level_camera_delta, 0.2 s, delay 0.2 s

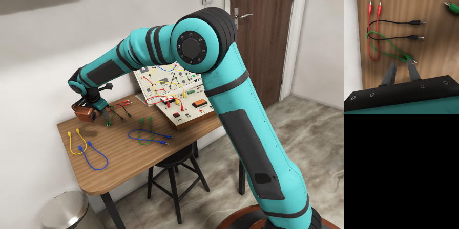R -398 477 850, -4 92 38, 77 27 -58, 30. Base. Camera 1298, -8 52 85, 99 15 0

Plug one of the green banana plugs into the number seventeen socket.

R499497502476572508500
